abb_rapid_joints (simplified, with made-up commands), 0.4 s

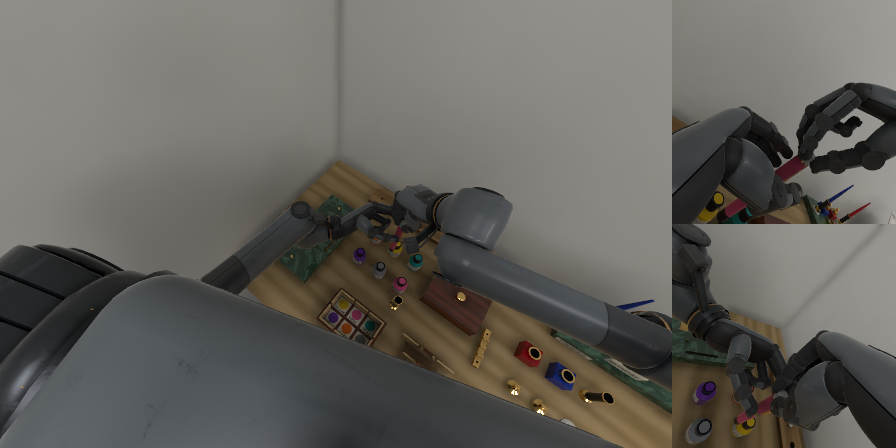R joints 36 54 -65 136 23 -66 49, 436 -17 232, 4 0 -100, 78 63 3, 5, tips 16 35 123, 24 55 125, 6 57 124, -14 43 56. L joints -8 23 -22 107 107 -39 0, 439 -13 192, -17 -99 -1, -99 17 -1, 30, tips 17 -24 123, 26 -70 124, 6 -70 125, -13 -40 66. Torso joints 792. Base. Head 20 60. Camera 113 23 729, 47 17 -87, 34 -94 0
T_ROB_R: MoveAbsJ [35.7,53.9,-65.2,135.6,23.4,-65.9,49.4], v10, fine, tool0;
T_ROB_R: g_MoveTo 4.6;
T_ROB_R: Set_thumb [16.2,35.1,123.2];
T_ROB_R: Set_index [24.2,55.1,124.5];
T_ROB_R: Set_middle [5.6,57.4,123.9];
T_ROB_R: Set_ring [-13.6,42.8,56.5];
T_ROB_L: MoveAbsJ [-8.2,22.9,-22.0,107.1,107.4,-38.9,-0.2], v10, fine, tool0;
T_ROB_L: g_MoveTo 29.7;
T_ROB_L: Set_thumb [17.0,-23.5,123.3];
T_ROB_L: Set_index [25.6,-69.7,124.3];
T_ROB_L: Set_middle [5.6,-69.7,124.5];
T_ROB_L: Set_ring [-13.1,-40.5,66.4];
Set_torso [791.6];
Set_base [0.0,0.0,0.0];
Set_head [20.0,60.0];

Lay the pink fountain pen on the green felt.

T_ROB_R: MoveAbsJ [35.9,53.3,-65.5,135.4,23.7,-66.5,49.6], v10, fine, tool0;
T_ROB_R: g_MoveTo 0.0;
T_ROB_R: Set_thumb [19.2,54.2,116.1];
T_ROB_R: Set_index [23.3,45.5,120.6];
T_ROB_R: Set_middle [5.6,46.2,117.7];
T_ROB_R: Set_ring [-13.5,42.9,56.5];
T_ROB_L: g_MoveTo 30.2;
T_ROB_L: Set_thumb [16.2,-22.9,123.2];
T_ROB_L: Set_index [25.7,-69.7,124.3];
T_ROB_L: Set_middle [5.6,-70.3,124.5];
T_ROB_L: Set_ring [-13.3,-40.0,65.7];
Set_head [19.9,59.9];
